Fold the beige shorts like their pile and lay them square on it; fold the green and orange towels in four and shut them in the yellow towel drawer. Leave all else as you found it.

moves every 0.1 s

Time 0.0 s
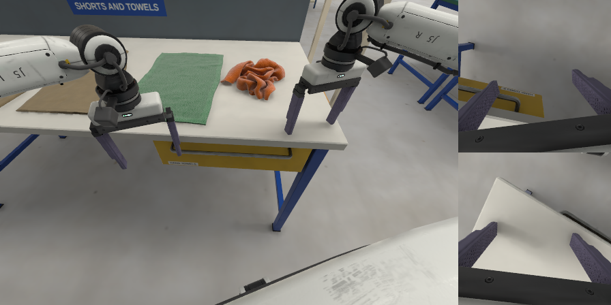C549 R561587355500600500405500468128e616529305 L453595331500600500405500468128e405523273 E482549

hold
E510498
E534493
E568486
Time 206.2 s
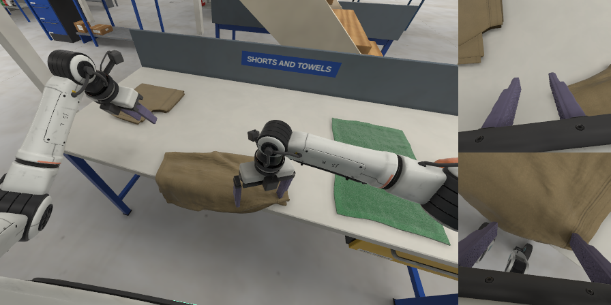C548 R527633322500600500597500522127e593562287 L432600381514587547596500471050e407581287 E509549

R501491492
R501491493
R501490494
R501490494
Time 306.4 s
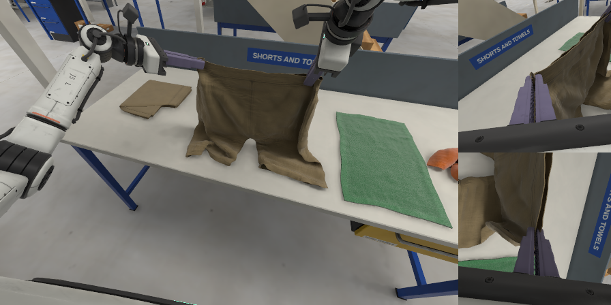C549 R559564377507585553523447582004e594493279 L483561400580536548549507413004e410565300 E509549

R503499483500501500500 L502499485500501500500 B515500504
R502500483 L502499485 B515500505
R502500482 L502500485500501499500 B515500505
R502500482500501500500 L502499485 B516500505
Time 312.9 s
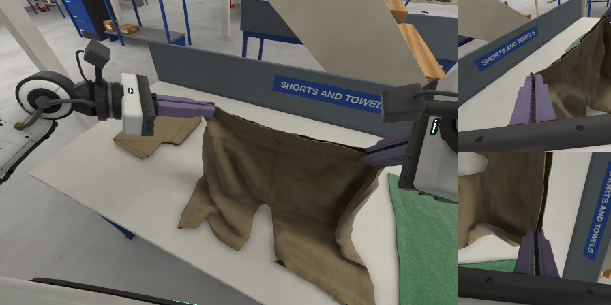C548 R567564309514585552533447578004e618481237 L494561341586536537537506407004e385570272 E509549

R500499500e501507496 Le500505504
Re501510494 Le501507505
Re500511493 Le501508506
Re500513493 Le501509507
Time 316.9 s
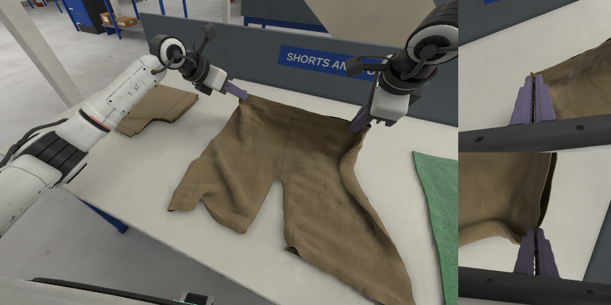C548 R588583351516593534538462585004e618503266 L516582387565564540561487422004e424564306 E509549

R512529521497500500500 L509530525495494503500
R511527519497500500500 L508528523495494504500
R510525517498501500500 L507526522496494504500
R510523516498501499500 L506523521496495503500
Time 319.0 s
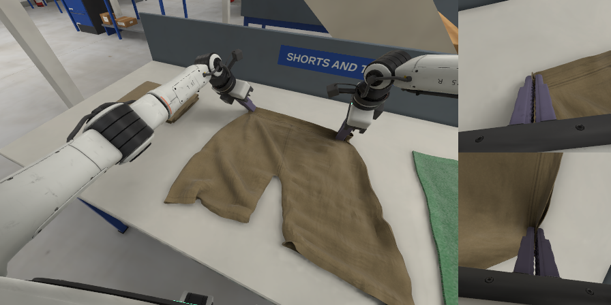C548 R596607367517595526539470587004e608519282 L526606405554576537573481434004e457553312 E509549

R501500500500500500511 L499500501500500500510
R501500501 L497502503500499500508
R502499502499500500526 L496503504500499501521
R502499503 L496502504
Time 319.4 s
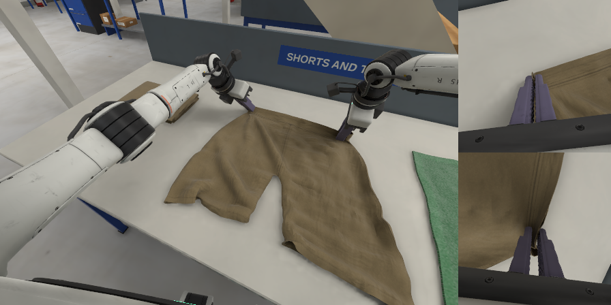C548 R597607368517595525539470587022e608519283 L524606406553576537573481434011e458552312 E509549

R502498504500500500525 L497501502500499501528
R502494506 L500494500
R503490508 L499488501500500500522
R505484512 L497478502
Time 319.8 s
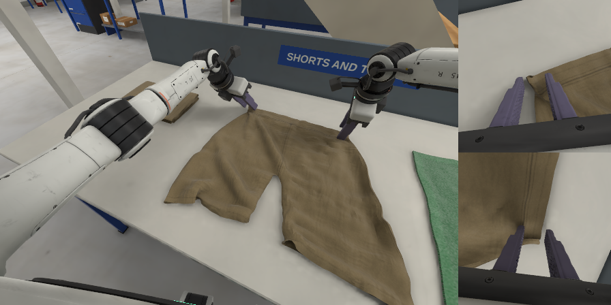C548 R598604371516595525539470587036e607519283 L524603406553576537573481435037e458551312 E509549

R505479513 L495472502
R502480512502502502500 L491474501499499501500
R499485510503505504500 L489480497498499503500
R495489509504508506500 L485484492497498504500
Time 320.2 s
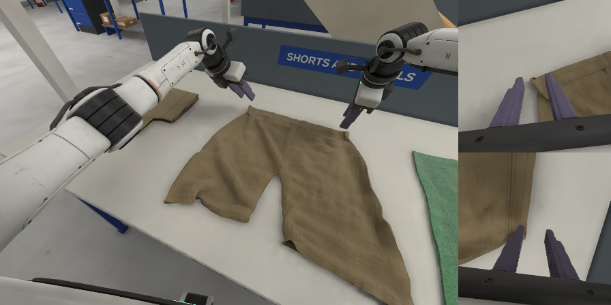C548 R599596375514595527545470584036e604518285 L519592406550578537575482436037e454547313 E509549

R491489510505509506500 L480485488496498504500
R487489509505509507500 L475487482495498505500
R483490508505509508500 L472487476495498506500
R479491508506509508500 L470488470494498506500
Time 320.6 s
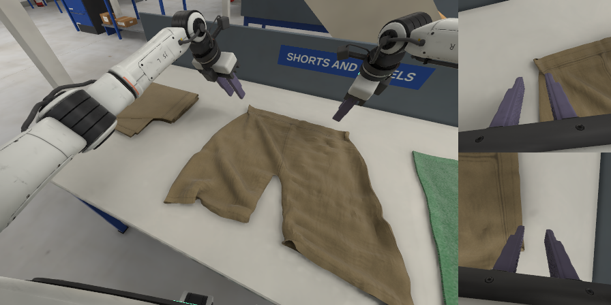C548 R592592379507594533559470575036e604517285 L508586397542584533578484440037e442548314 E509549

R476491508506510508500 L467488467494498505500
R474492508506511508500 L466489463494497505500
R472493509506510509500 L466491460494497506500
R471495509506510509500 L468493459494498506500e471505492
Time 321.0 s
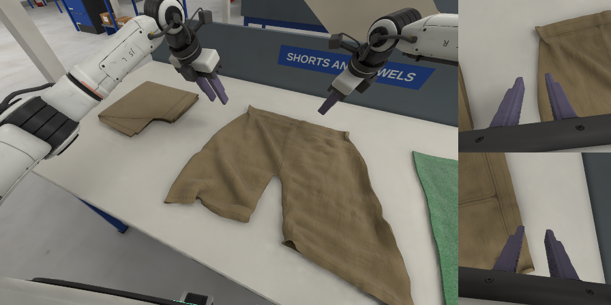C548 R581588383501592540574472561036e603516285 L494582380534590528582487445037e425550311 E509549

R471496510506511509500 L470495460493498506500
R470497511506510509500 L474498461493498506500
R471498512506510508500 L478499463494498506500
R472500511505509508500e488497506 L481502464494498506500
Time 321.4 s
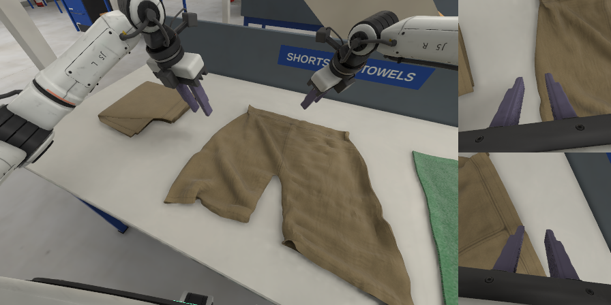C548 R568587387497588548586478547036e600515287 L483581364525594522585490449037e415551308 E509549

R471502512505508507500 L483504465493498506500e484496494
R472502512505508506500 L485506465494498505500e482490494
R471503512504508506500 L486507466494498505500e480486493
R471504512504507506500 L487508467495498505500e483488493
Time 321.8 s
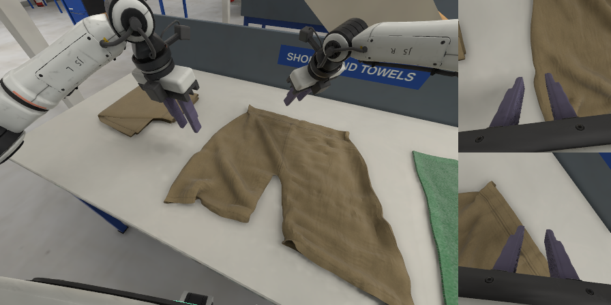C548 R555588393495584554592484535036e593515290 L477583349516597515588493453037e407548304 E509549

R471505512504506506500 L488509468495498505500e483490492
R472506512504506506500 L489510468495498504500e487494493
R473505512504506505500 L490511470495498504500e490498494
R474506511504506505500 L491512472495498504500e490496494
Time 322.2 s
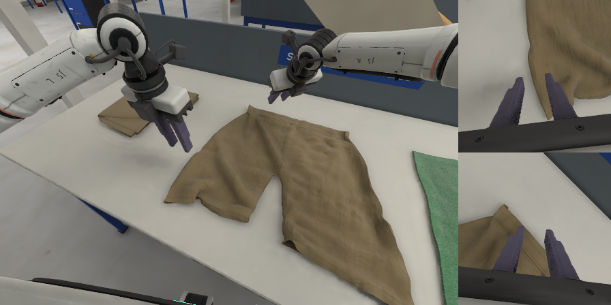C548 R543591398493580559596490525036e584517294 L472588335509599509590496456037e401545301 E509549

R475506510504506505500 L492511473496498504500e492495495
R475506510503505504500 L493511474496498504500e494498496
R477506510503505504500 L494512475496499503500
R477507509503505504500 L494512477497499503500
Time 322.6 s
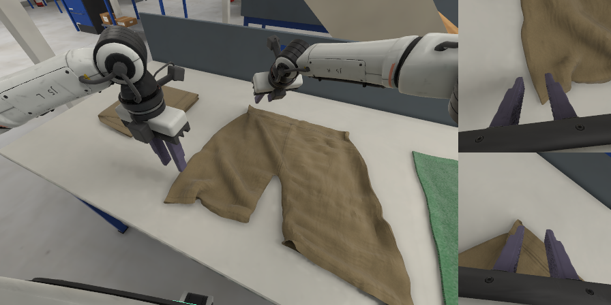C548 R532594402493577563599496517036e575521296 L469593324504600504591498458037e397544299 E509549

R479506509503505503500 L495512477497499503500
R479507509503504503500 L497512478497499503500
R480506508502504503500 L497511480497499503500
R488504505501502502500 L498507488498499502500
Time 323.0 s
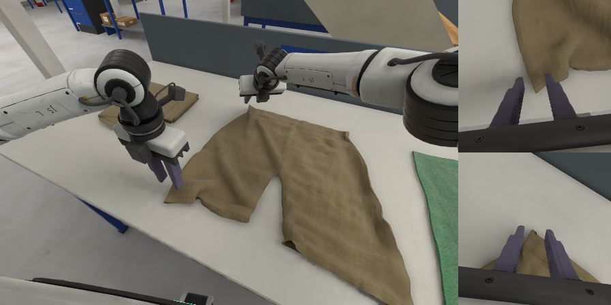C548 R523597405493575566599500510036e565526298 L468598315500600501592501460037e396547298 E509549

R496501502
hold
L500500500
R500501500 L500501500
R500506500 L500507499
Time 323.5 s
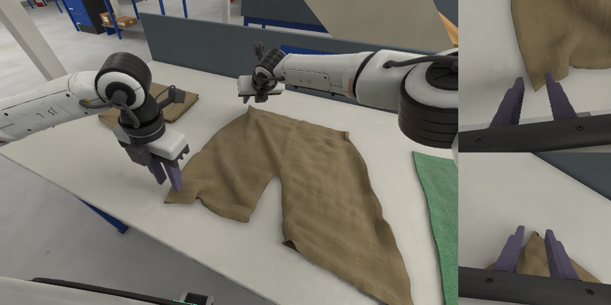C548 R523597405493575566599500511036e564527298 L468598315500600500592501460037e396547297 E509549

R501513501 L500514498
R501516501 L500518497
R500515501 L500518497
R500515501 L500517497
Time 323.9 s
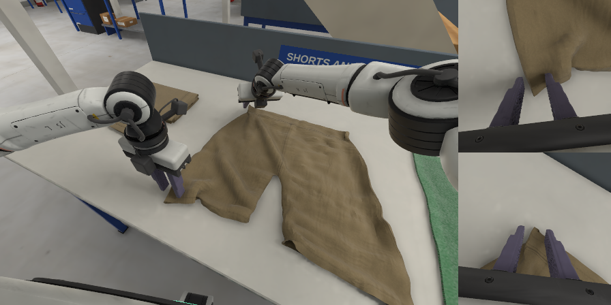C548 R524603406493575566599500511036e563531298 L468605314499600500592501460037e396550296 E509549

R500514501 L500516498
R500510500 L500510499
hold
hold
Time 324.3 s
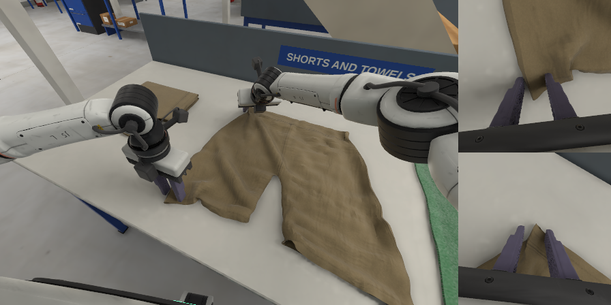C548 R523607406493575566599500511036e562534298 L468609313500600500592500460037e395552295 E509549

L500503499
hold
R500501500
R500502501
L500502500
hold
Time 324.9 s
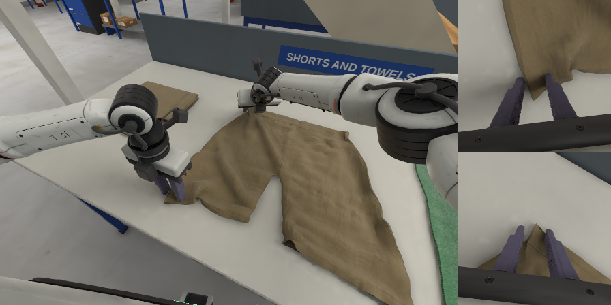C548 R524607406493574566599500511036e562534298 L468609313500600500592500460037e395552295 E509549

R500502501
R500502501500500500496 L500502499500500501495
hold
R500502501 L500503500
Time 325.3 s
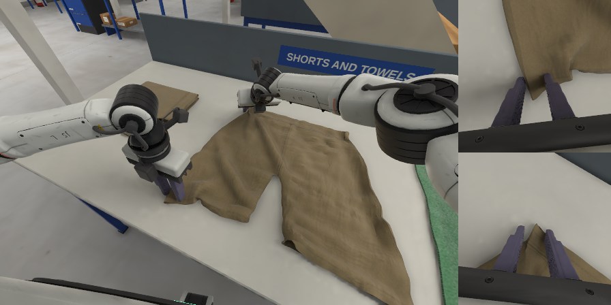C548 R524607406493574567599500511035e562534298 L468609313500600501592501460032e395552296 E509549

hold
R499502501500500501495 L499502500500500500494
hold
R500503500 L499503500
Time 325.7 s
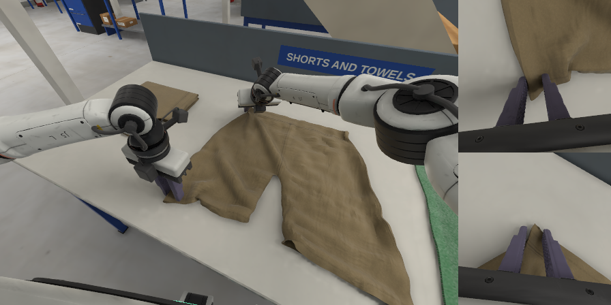C548 R524607407493574567599500511027e562534298 L468609313500600501592500460027e395552295 E509549

hold
hold
R499503501 L499502500
hold
L499503500
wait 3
R500504501 L499502500
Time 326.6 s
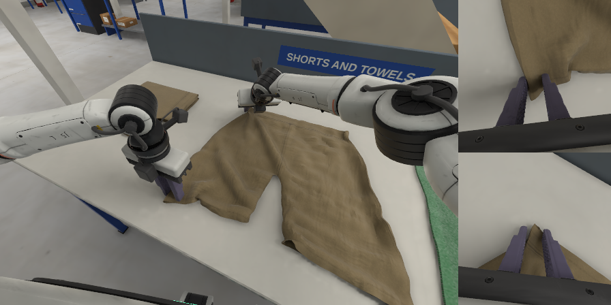C548 R524607407493574567599500511027e561535298 L468609313500600501592500460027e395552295 E509549

R500504501499500500493 L499502500499500501495
R499503500 L499503500
hold
R499504500500500500504
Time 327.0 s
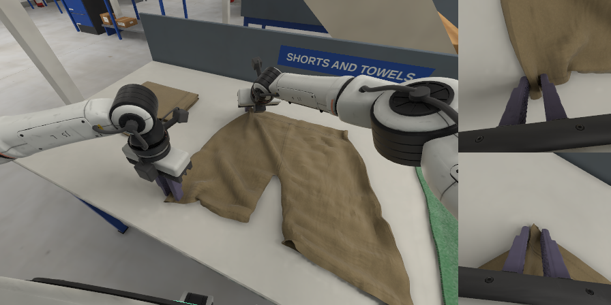C548 R524607407493574567599500510021e561535298 L468609313500600500592500460022e395552296 E509549

hold
L499502500
R499504500499500501495 L499502500500500501494
hold
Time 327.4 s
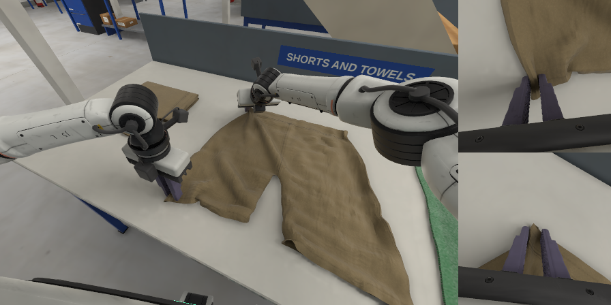C548 R524607407493574567599500510022e561535298 L468609313500600500592500460016e395552296 E509549

hold
L500503500500500500500
hold
L499502500
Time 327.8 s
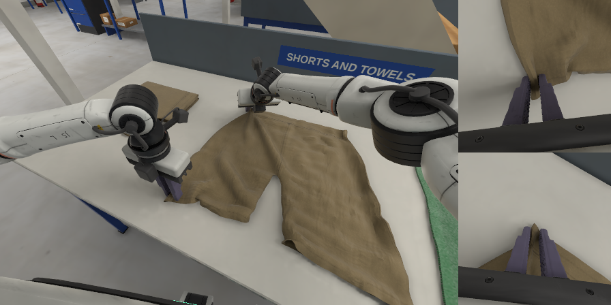C548 R524607407493574567599500510017e561535298 L468609313500600501592500460016e395552296 E509549

R499505500500500500494 L499502500500500500494
hold
hold
L500503501
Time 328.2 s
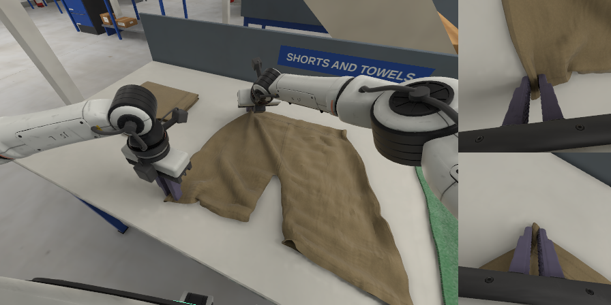C548 R524607407494574567600500510011e561535298 L468609313500600501592500460013e395552295 E509549

hold
R499504500
R499504500499499500496 L500502500500500501495
R499505500
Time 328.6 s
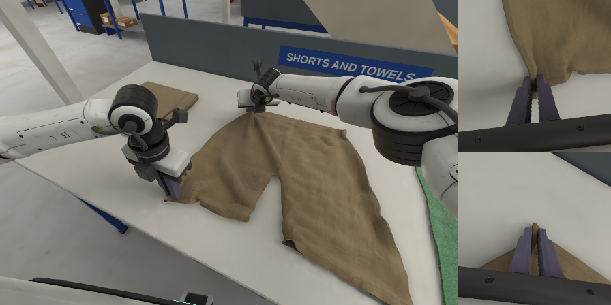C548 R524607407493574567599499510011e561535298 L468609313500600501592500460010e395552296 E509549

R499505500499500501500
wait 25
L499503500
hold
hold
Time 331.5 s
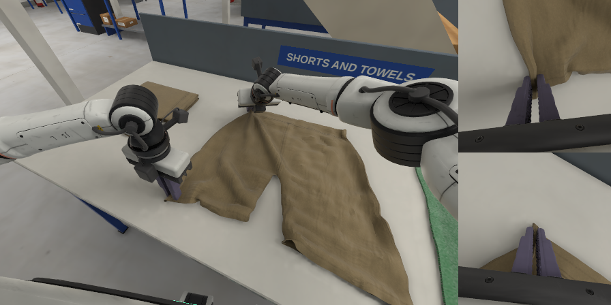C548 R524607407493574567599500510007e561535298 L468609313500600501592501460010e395552296 E509549

L499502500
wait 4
L500503500
hold
hold
L499502500
hold
hold
hold
L500503501
hold
hold
L499502500
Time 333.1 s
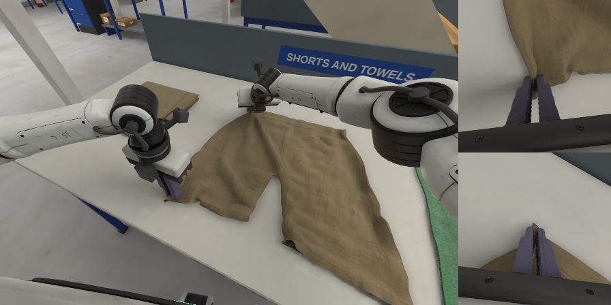C548 R524607407493574567599500510007e561535298 L468609313500600501592501460010e395552296 E509549

hold
hold
hold
L500503500
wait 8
L499502500
hold
hold
L500503501
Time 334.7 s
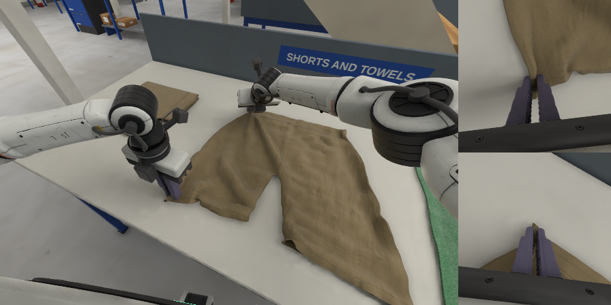C548 R524607407493574567599500510007e561535298 L468609313500600501592501460010e395552296 E509549

hold
hold
R499497499 L499494500
R500491499 L500484500
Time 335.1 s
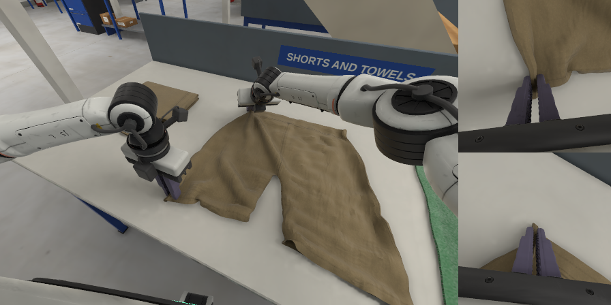C548 R523606407493574567599500510006e561535298 L467607313500600501592501460010e395551295 E509549

R501486499 L500477500
R503485496 L501475500499501500500
R505485494 L500474500e501482505
R506486493 L501473500e500476505
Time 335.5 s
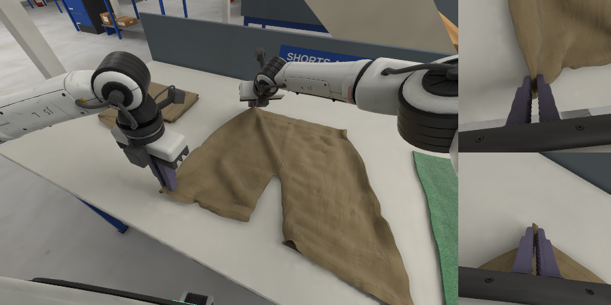C548 R525600405493574567599500510006e565529298 L468596313500600500591500460010e396546297 E509549

R508485493499500500500 L501471499e500472504
R509485492499501501500 L502469499e501473504
R510483493499502503500 L505467497499501500500
R511482493499503504500 L509466495
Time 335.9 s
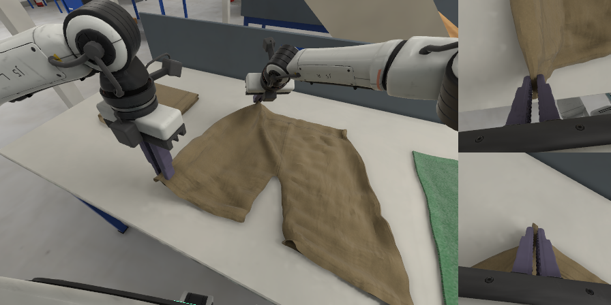C548 R529593402492575566600503508006e572521297 L469582312500600500591500459010e397535300 E509549

R513480494500504505500 L516464493e513461507
R515480494500505506500 L521463491e516452506
R517480493499505507500 L526463489e520458506
R518482493499505507500 L528467488e526470508
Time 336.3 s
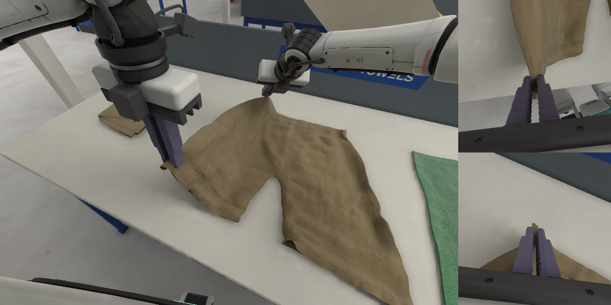C548 R536584399490574566599513501006e581515294 L479566308500600500591500459010e405518303 E509549

R519484492499505506500 L529472488e527469505
R519487492499505506500 L529477487e527471503
R519489491499505507500 L530480487e528476503
R520490491499506507500 L531482487e530482504
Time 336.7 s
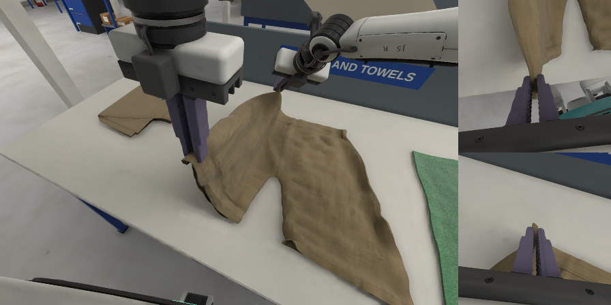C548 R544578395488574566597522493006e590510290 L492556303499600499591500459010e417506305 E509549

R521492491499505506500 L531483487e531485504
R520492491500505506500 L531485487
R520493491500505506500 L531487487
R519495492499504505500 L530490487
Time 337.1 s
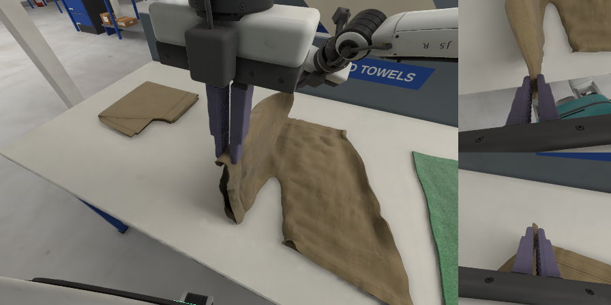C548 R553575391486573567594531486006e599508284 L506550297499600499591500459010e432500306 E509549

R518495492499504505500 L528492488
R517496492499504505500 L527493489
R516497493499503504500 L526495489
R515498494500503504500 L525496490
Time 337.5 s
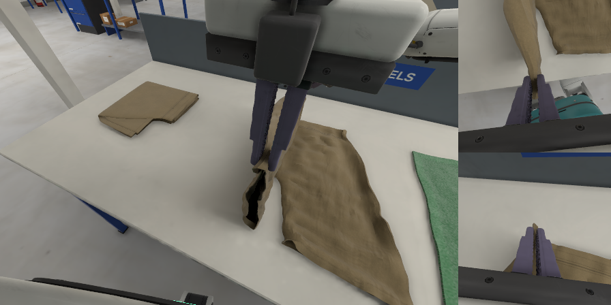C548 R560574388485573567591537480006e606508280 L517548292499600499591500459010e444496305 E509549

R514499494500503504500 L523498491
R513499494500503503500 L521499491
R508499496 L513499494
hold
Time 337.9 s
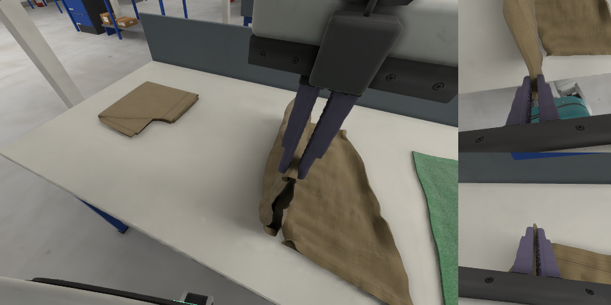C548 R565573386484572567589541478006e611508277 L524547289499600499591500459010e452494304 E509549

R500501500499500500500 L500500500
hold
hold
hold
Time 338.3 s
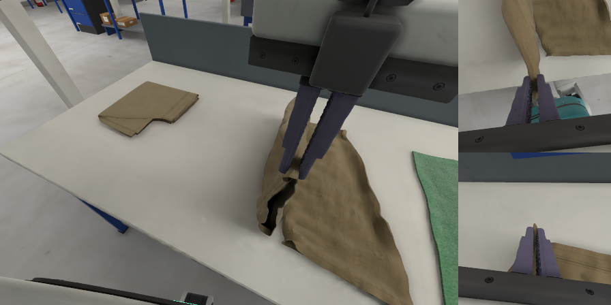C548 R565574386484573567589540477006e611508277 L525547289500600499591500459010e452494304 E509549

hold
hold
hold
hold
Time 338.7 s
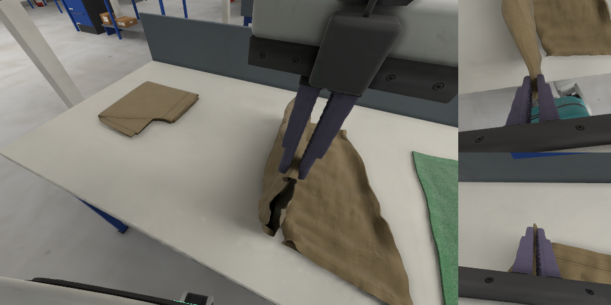C548 R565574386484573567589540477006e611508277 L525547289500600499591500459010e452494304 E509549

hold
hold
hold
hold
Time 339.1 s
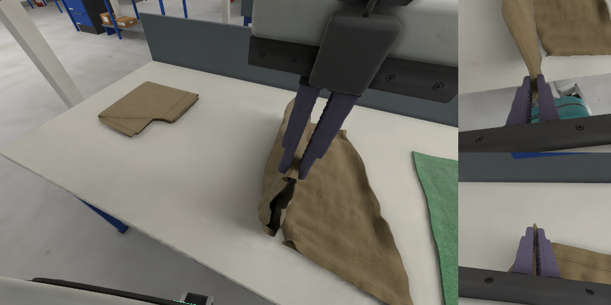C548 R565574386484573567589540477006e611508277 L525547289500600499591500459010e452494304 E509549

hold
hold
hold
hold
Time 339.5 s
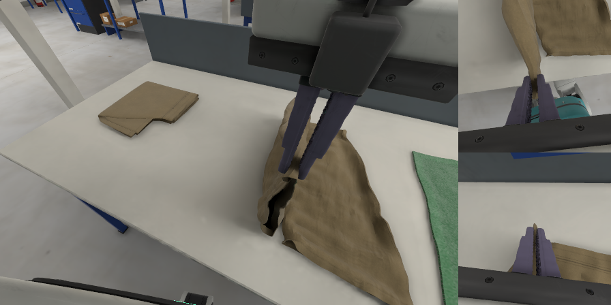C548 R565574386484573567589540477006e611508277 L525547289500600499591500459010e452494304 E509549

hold
hold
R499499501 L499499501500499500500 B500500499
R498499501 B500500497
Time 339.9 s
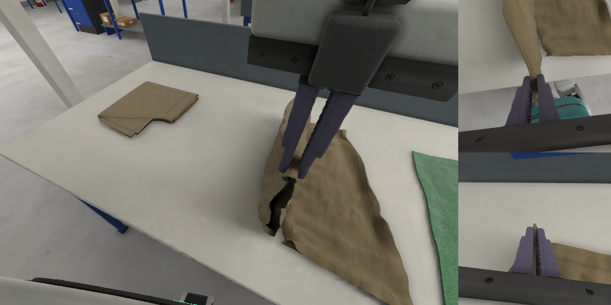C548 R565573386484573567589540477006e610508277 L524547289500600499591500460010e452494304 E509549

R496500501500499500500 L499500500 B500500495
R495500502 L498500500 B500500493
R494500503500499500500 L497500501500499500500 B500500490
R492500503500498500500 L496500501500498500500 B500500488
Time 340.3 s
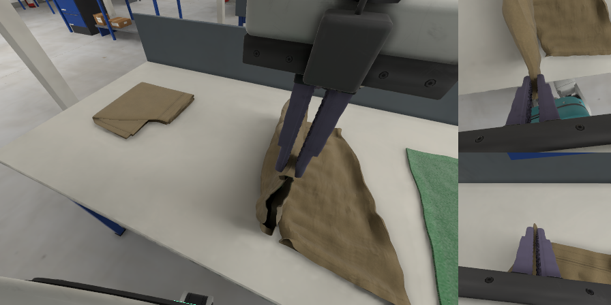C548 R562573387483573566589540479006e609509278 L523547290500600499592500461010e451494304 E509549

R489500503501498500500 L496500501500498500500 B500500486
R487500505501498500500 L495500501500498500500 B500500485
R484501506500497500500 L493500502500498500500 B500500483
R481500506500497500500 L492500502500497500500 B500500481
